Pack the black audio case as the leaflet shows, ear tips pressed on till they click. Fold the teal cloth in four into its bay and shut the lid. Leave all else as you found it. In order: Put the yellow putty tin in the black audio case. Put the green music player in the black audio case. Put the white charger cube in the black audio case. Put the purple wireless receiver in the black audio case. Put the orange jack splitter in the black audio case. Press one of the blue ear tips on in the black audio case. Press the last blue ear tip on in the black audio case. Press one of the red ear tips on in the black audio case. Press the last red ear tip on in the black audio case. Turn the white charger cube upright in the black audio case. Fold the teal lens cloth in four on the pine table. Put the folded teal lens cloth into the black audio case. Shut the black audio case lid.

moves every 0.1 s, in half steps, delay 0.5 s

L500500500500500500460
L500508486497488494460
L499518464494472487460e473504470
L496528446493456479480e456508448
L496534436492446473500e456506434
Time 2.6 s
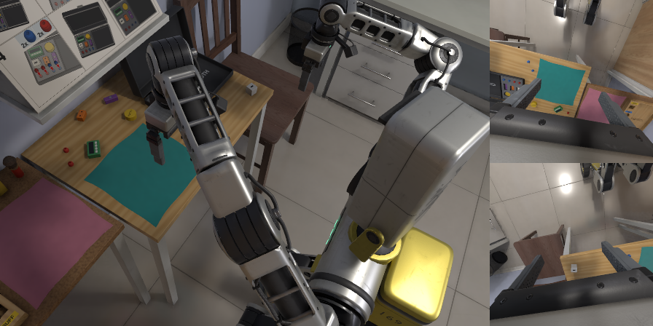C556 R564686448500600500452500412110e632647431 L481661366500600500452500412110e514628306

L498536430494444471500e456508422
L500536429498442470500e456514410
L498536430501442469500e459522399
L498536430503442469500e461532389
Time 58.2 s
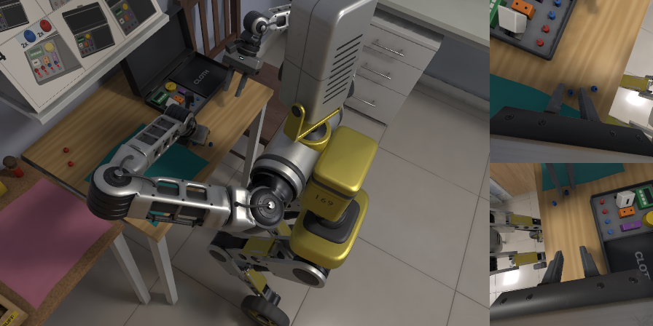C556 R510718457474585454413500549032e591671510 L485733421514591540594500466028e455660334

hold
hold
hold
L500476502e505486495
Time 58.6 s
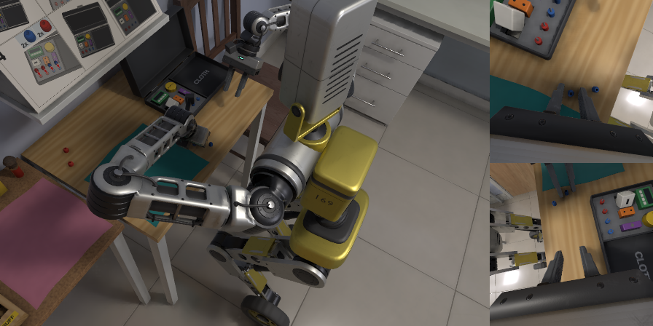C556 R510718457474585454413500549032e591671510 L485734421514591540594500466010e455660334

L499454506e510476497
L494452529
L490462556
L487474575
L484484583
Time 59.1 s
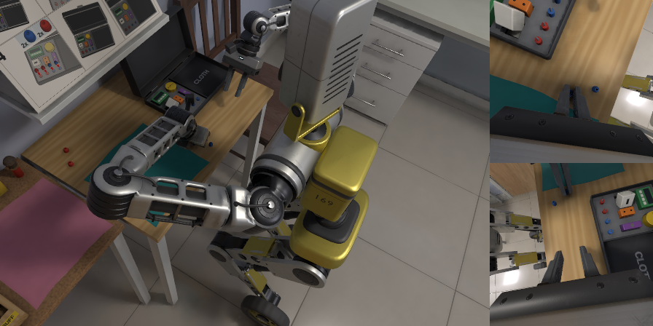C556 R510718457474585454413500549032e591671510 L485733421514591540594500466008e455659334

L483500588
L484514583
L488518567
L491514550
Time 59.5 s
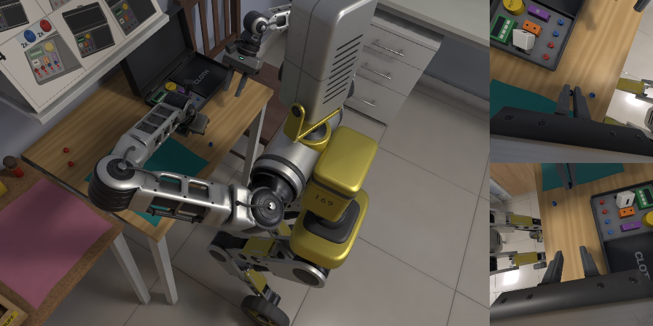C556 R510718457474585454413500549032e591671510 L483724429514591540594500466008e456656342

L494508527
hold
hold
hold
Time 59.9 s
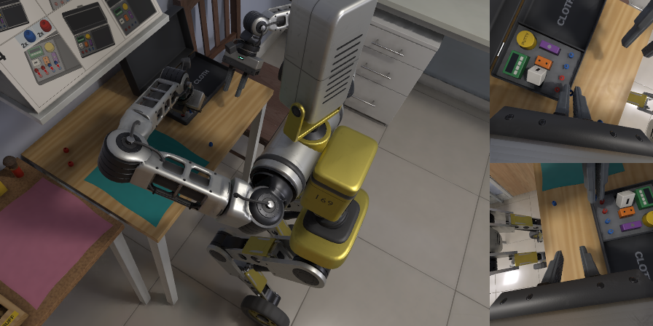C556 R510718457474585454413500549032e591671510 L480724447515591539594500466008e457660358

L506500515
L510500529
L510504527
L506508515e509496519
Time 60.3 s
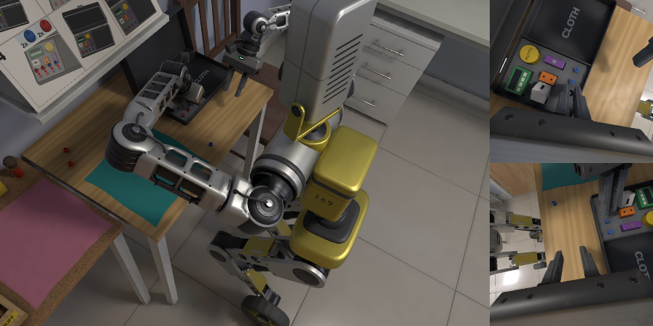C556 R510718457474585454413500549032e591671510 L479726452514591540594500466008e457661361

L503508506e505496509
L500502502
hold
hold
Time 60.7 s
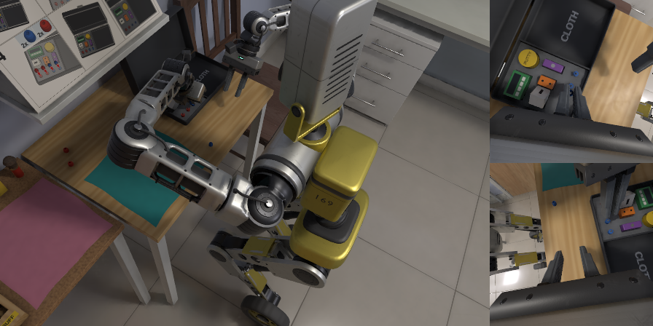C556 R510718457474585454413500549032e591671510 L480726456514591540594500466008e459661365

L500502500
L500506500
L500508500
L500508500
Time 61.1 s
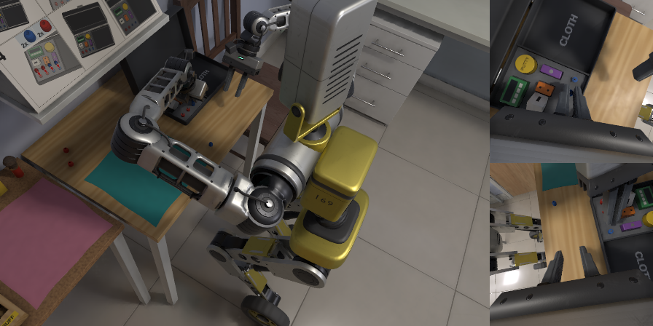C556 R510718457474585454413500549032e591672510 L481727457514591540594500466008e459661366

L500510500
L500510500
hold
hold
L500510498
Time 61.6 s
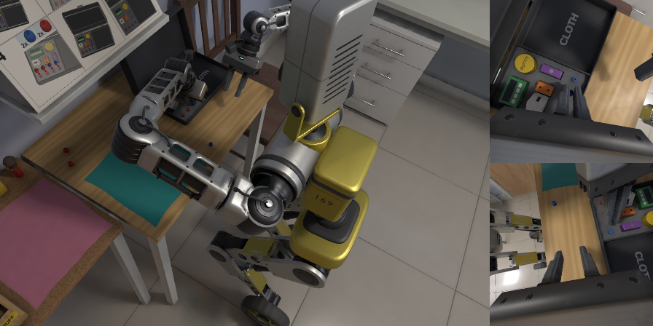C556 R510718457474585454413500549032e591672510 L481728457514591540594500466009e459661366

L500512498
L500516498
L500518500
hold
hold
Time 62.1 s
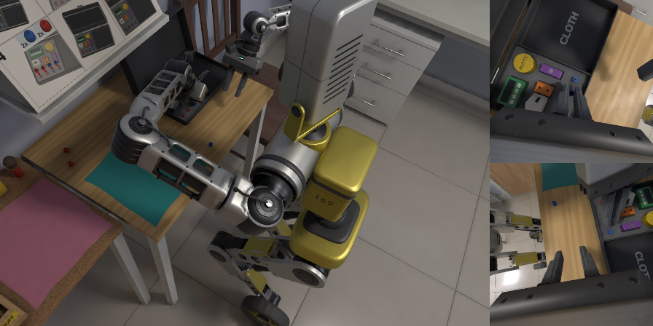C556 R510718457474585454413500549032e591672510 L481729457514590541594501466010e459662366

L498508498
L500498498
hold
L500496500498500500500
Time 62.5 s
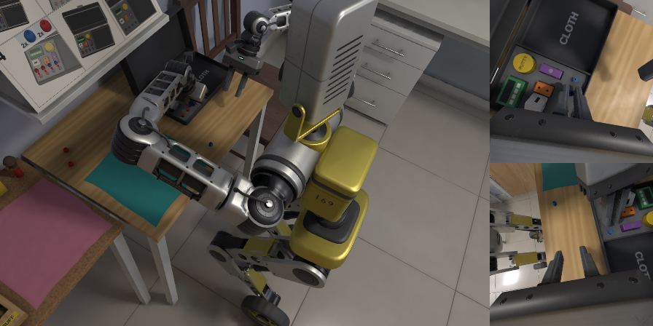C556 R510718457474585454413500549032e591672510 L481729457514590541594501466011e459662366

hold
hold
L500498498500500500510
L500498498500500500505
R502498498502500500500 L497496496
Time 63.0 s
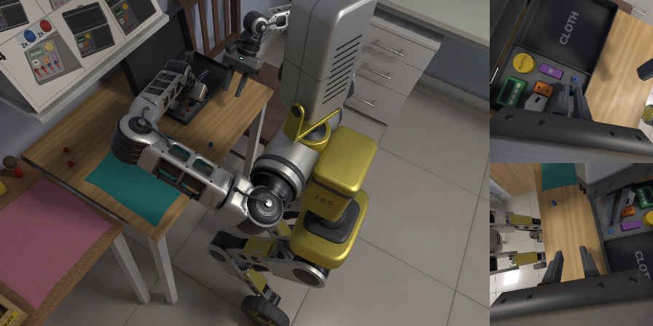C556 R510718457474585454413500549032e591672510 L481729457514590540594500466011e459662367

R515486492507500495500 L494482485
R532470483513500492500 L489470465
R545458475517500489500 L488478435500504500500
R548454473519500489500 L495494414500510500512
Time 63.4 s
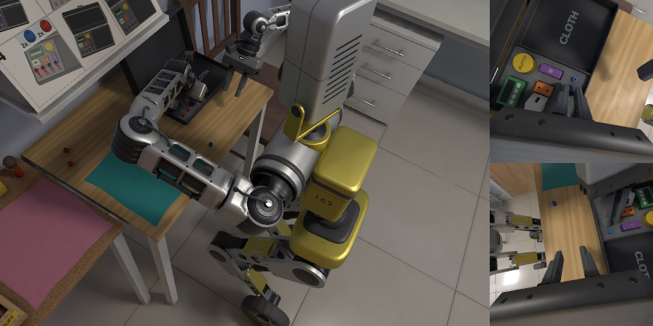C556 R510718457474585454413500549032e591672510 L481729457514591540594500466021e459662367

R541460476517500489500 L521506408500518500500
R532470483513500492500 L550514414500526500500
R519486491 L567518421500532500500e495504452
R506496497 L570520427498532500500e499500466
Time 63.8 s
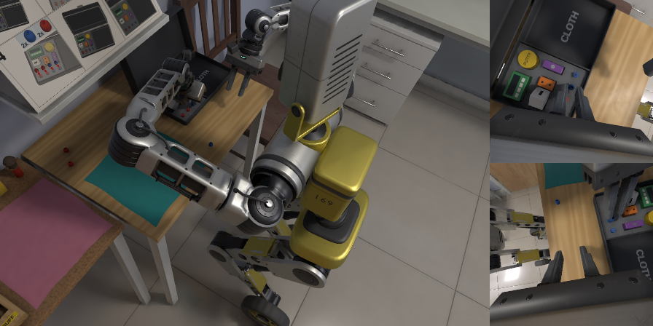C556 R514714455477589460413500549032e591668509 L479725452514591540594500466016e457659358

L558516441498528500500e498502474
L544512455500522498500e497508478
L525506476500512498500
hold
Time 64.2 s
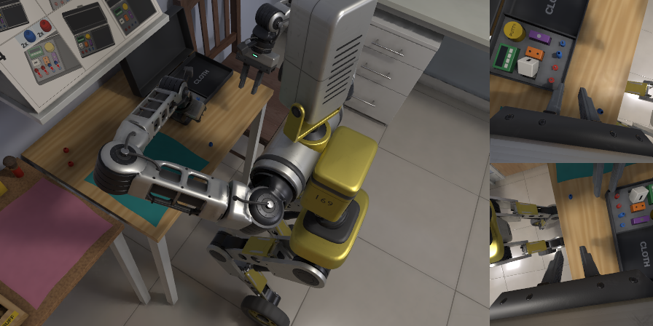C556 R523706450482594470413499549032e591664508 L485726432520590538588500452028e455660343

hold
L500500500
L500504500
L500518500
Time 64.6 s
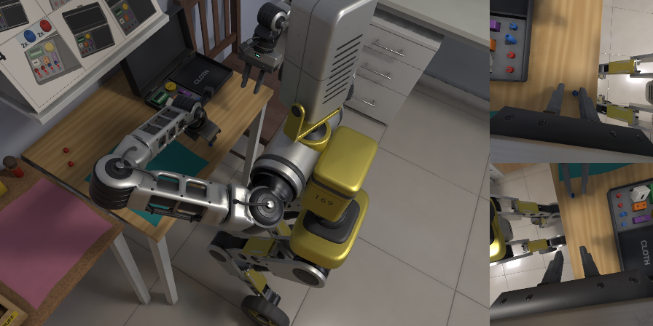C556 R523706450483594470413500549032e590664508 L497729421527590533577500437028e454661339

L500530500
L500522500
hold
hold
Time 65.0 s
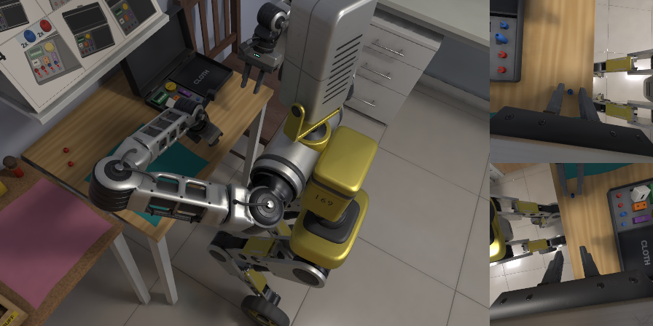C556 R523706450483594470413500549032e590664508 L497729420527591533577500436028e454661339

L500500500500500500472
hold
hold
hold
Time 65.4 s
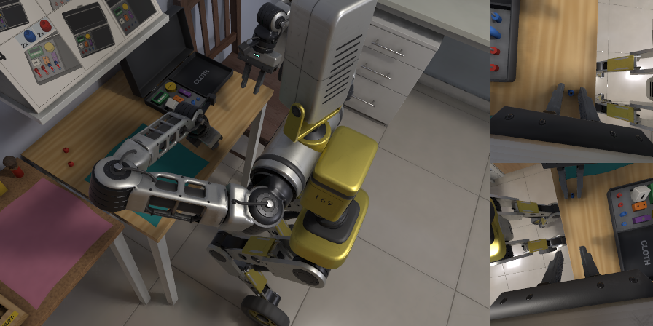C556 R523706450483594470413500549032e590664508 L497734420527591533577500436028e454663340

hold
hold
L499472504
L496448513
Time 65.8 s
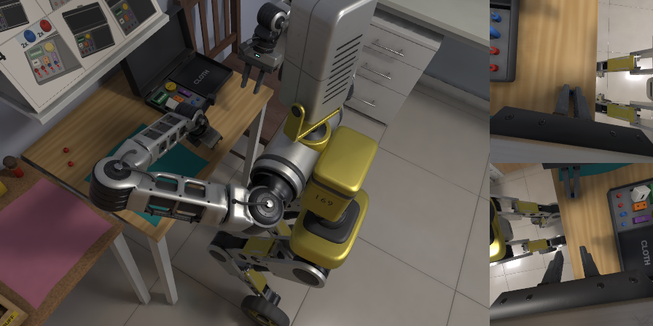C556 R523706450483594470413500549032e590664508 L497734420527591533577500436009e454663340

L482450541
L469464573
L461478593
L458488597e510506579
L458502597
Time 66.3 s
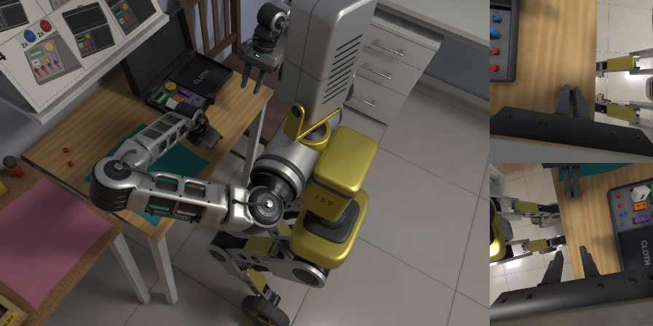C556 R523706450483594470413500549032e590664508 L497730421527591533577500436008e454661339

L460514595
L465520580
L473518561
L485510533
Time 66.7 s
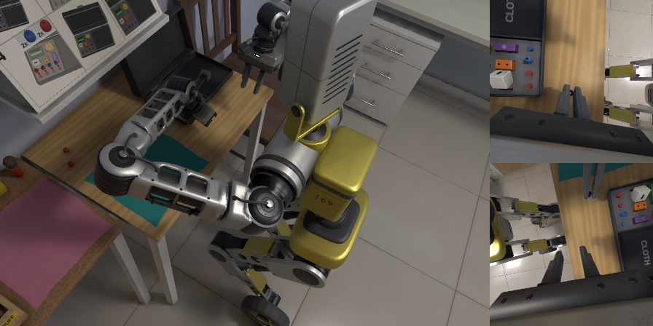C556 R523706450483594470413500549032e590664508 L490723437528591532577499436008e456661354

hold
hold
L500500500
L500500502
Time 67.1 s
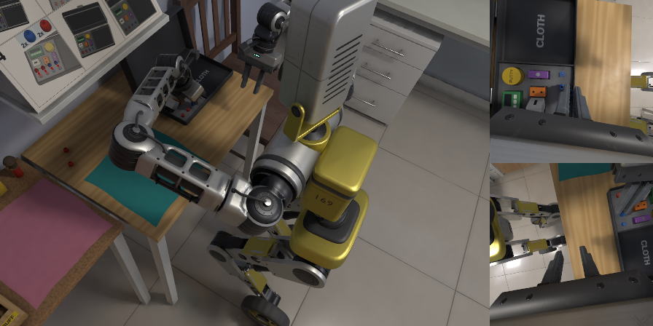C556 R523706450483594470413500549032e590664508 L482725456528591532577499436008e458667369

L510500513
L520500523
L520504523
L510508515
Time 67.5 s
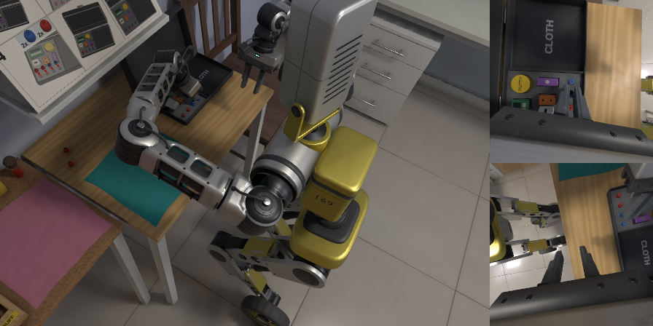C556 R523706450483594470413500549032e590664508 L481726459527591533577500436008e459667369

L505508505
hold
L500500500
hold
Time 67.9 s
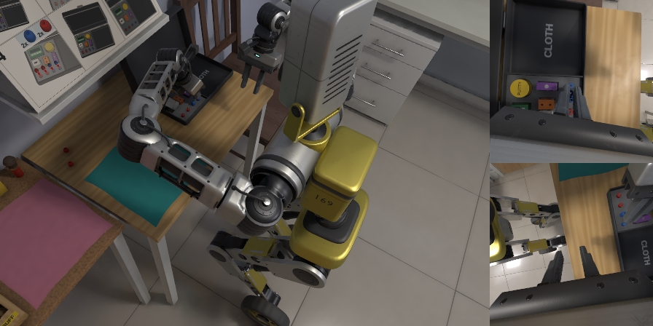C556 R523706450483594470413500549032e590664508 L484726462527591532577500436009e461668373

hold
L500502500
L500504500
L500508500
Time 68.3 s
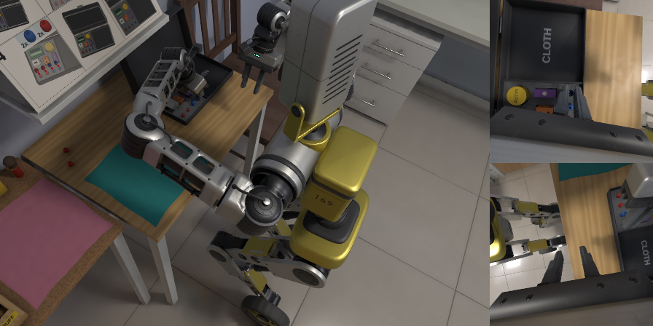C556 R523706450483594470413500549032e590664508 L485727463527591533577500436010e461668374

L500510500
L500510500
L500508500
L500506500
hold
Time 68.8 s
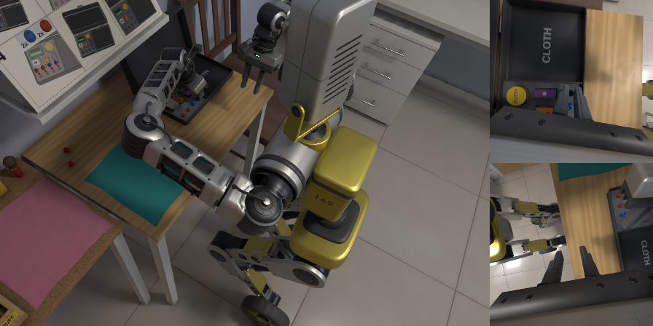C556 R523706450483594470413500549032e590664508 L484728463527591533577500436011e461669374

hold
L500510500
L500512500
L500516500
L498518500
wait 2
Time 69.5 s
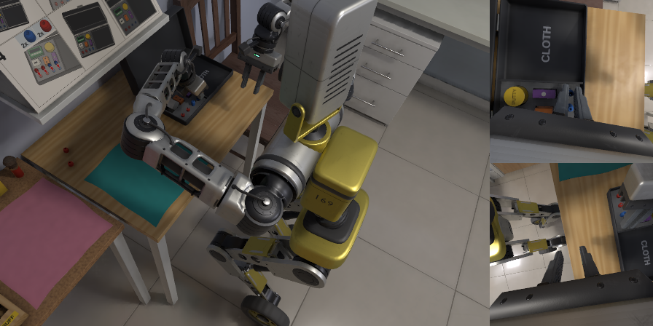C556 R523706450483594470413500549032e590664508 L485729463527590533577500436011e461669374

L498508500
L498500500
L500498500
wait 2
L498496502500500500510
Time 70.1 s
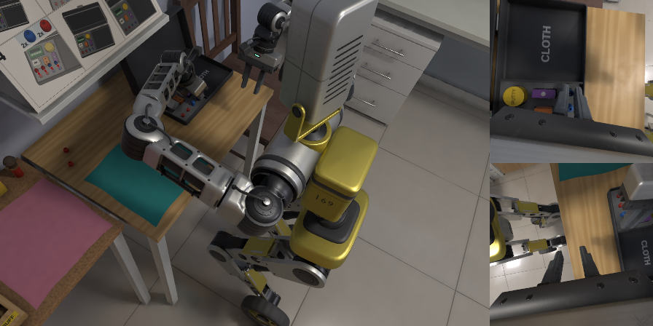C556 R523706450483594470413500549032e590664508 L485729463527590533577500436011e461670374

L498498502500500500505
L500500500
hold
L493490491500496500500
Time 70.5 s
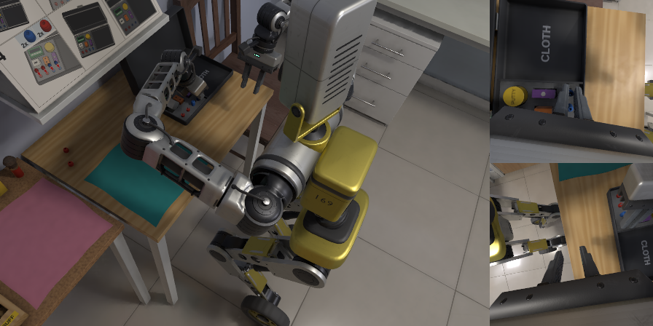C556 R523706450483594470413500549032e590664508 L485729463527591533577500436011e461669374

L479474479500488500500
L458468460502476500500
L439478440502464498500e478466420
L424488426504458497514
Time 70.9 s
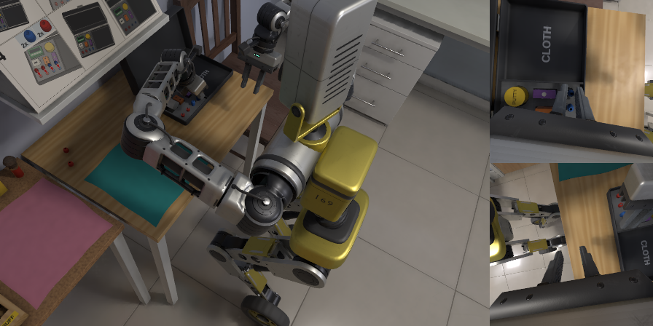C556 R523706450483594470413500549032e590664508 L484729463527591533577500436016e461669374

L422492423504456497500
L422492423504456497500
L420490425504456499500
L416494428502456500500
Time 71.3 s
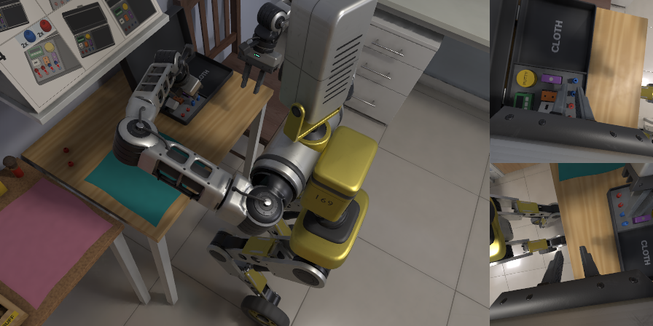C556 R523706450483594470413500549032e590664508 L476724455521590538587500451016e457664363

L411498432502456500500
L406504439502458500500e506496445
L402510450502460502500
L395514459502462502500
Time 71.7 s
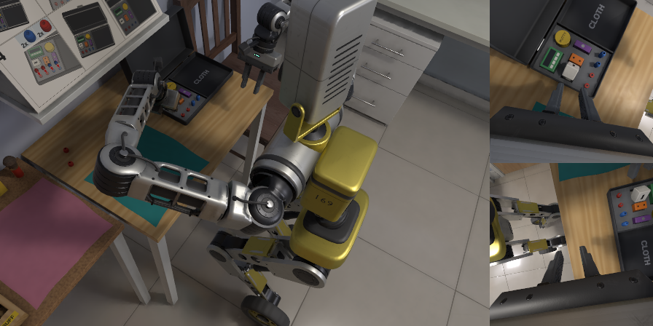C556 R523706450483594470413500549032e590664508 L458722438508588546598500482030e455660342

L395516459502464502500
L395516459502464502500
L395514461504462501500
L395516459502462502500
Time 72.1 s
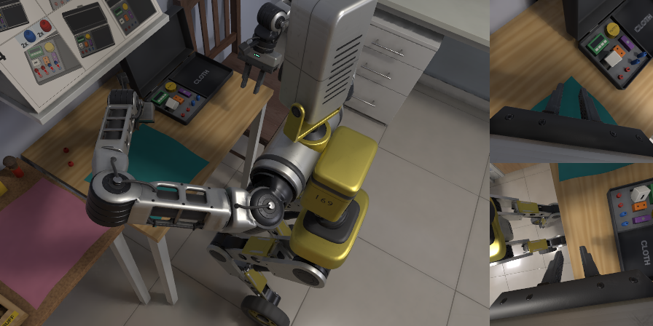C556 R523706450483594470413500549032e590664508 L438722425493587548599500514030e456660329

L395516459502462502500
L406514466503468504500e494510515
L425510473503474504500e496502517
L453506483500482502500e498504512
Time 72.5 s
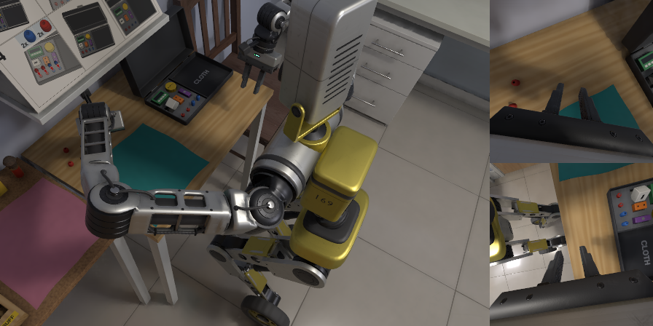C556 R523706450483594470413500549032e590664508 L415726416479586546591500541030e455664326

Re502494498 L479502493
hold
L500498500
hold
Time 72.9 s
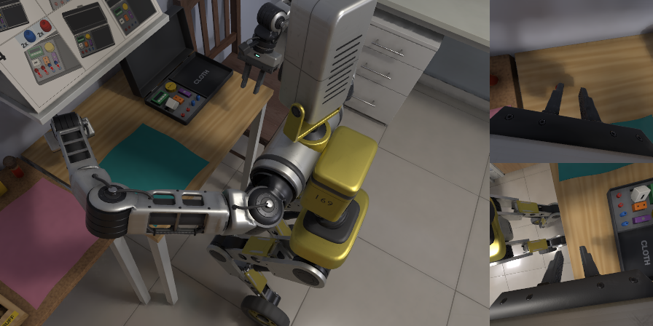C556 R523706450483594470413500549032e590664508 L395729408467585541578500562030e454666328

L500510500
L500526500
L502528500
L502514500
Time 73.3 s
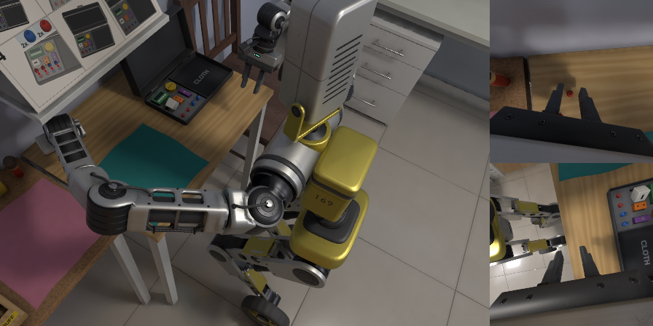C556 R523706450483594470413500549032e591663508 L392729407466585540576500565030e454666329

hold
L500500500
L500500500502500500477
hold
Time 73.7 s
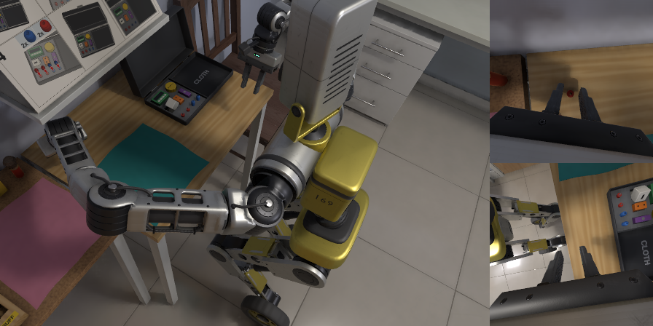C556 R523706450483594470413500549032e591663508 L392733407466585540576500565030e453668330

hold
hold
hold
hold
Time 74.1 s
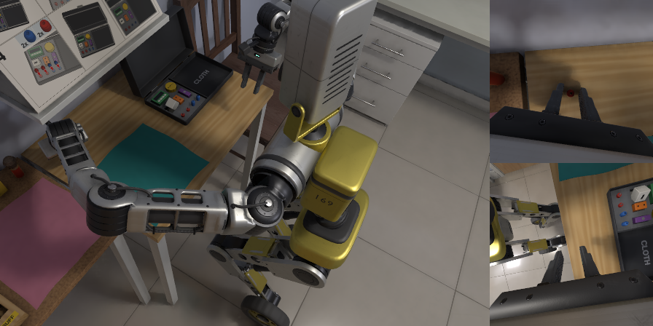C556 R523706450483594470413500549032e591663508 L392733407466585540576500565012e453668329

L502474502
L513452506
L545460518
L577484531
L595496538
L601498539e505482505
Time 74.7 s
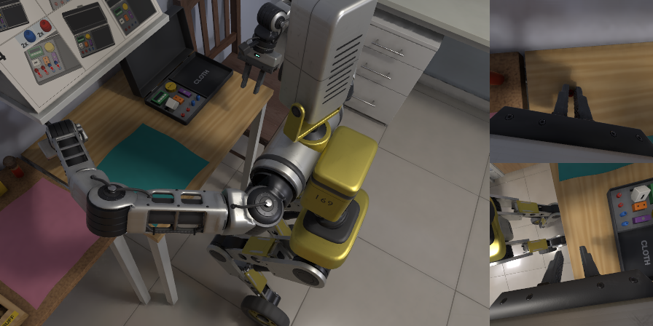C556 R523706450483594470413500549032e591663508 L392733407466585541576500565012e453668329

L601500539
L601500541
L601500541
L601500541
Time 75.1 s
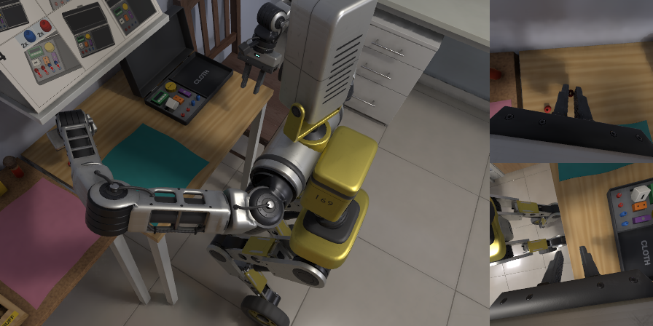C556 R523706450483594470413500549032e591663508 L404726412465585541576500565012e456660328

L601500539
L601500539e510472555
L601500539
L601500541
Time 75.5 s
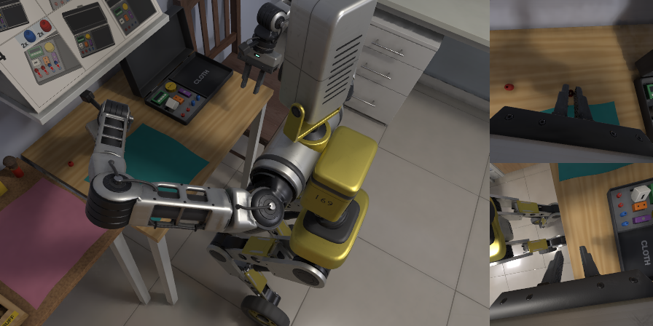C556 R523706450483594470413500549032e591663508 L426726421465585541576500565012e456656332

L599502540
L597502538e523484573
L582500532
L560500525
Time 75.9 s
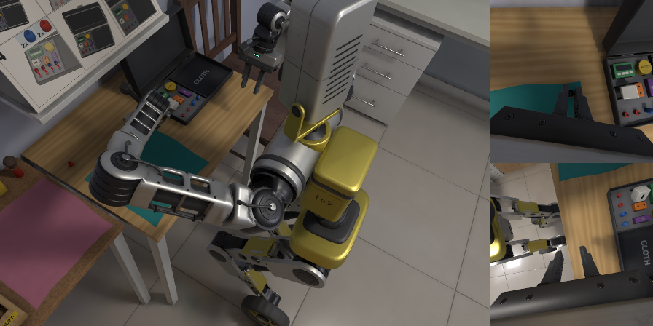C556 R523706450483594470413500549032e591663508 L448726430465585541576500565012e458651343

L532500513
hold
hold
L500500500
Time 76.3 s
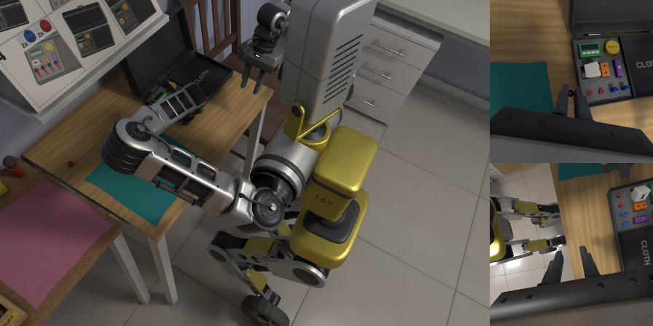C556 R523706450483594470413500549032e591663508 L470726438466585541576500565012e463648358

L498500502
L490500512
L481500521
L481504519
